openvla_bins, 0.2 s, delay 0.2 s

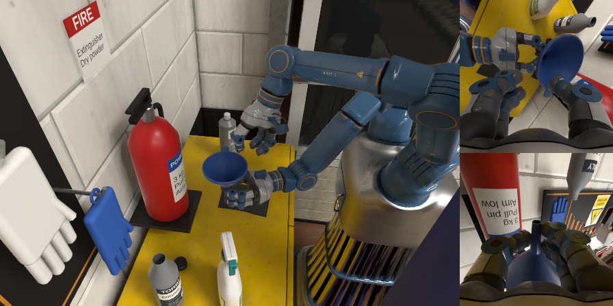R 1 105 857, -95 19 -25, 31 62 -72, 10, tips 0 -17 115, 15 14 117, -15 16 117. L 51 -22 795, -34 83 45, -79 1 -61, 33, tips 0 29 116, 15 -27 117, -15 -27 117. Camera 861, -1 -76 -66

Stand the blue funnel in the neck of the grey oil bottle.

128 128 128 128 128 128 1 128 128 128 128 128 128 128 128 128 123 138 133 128 128 128 74 128 128 128 128 128 128 128 128 128
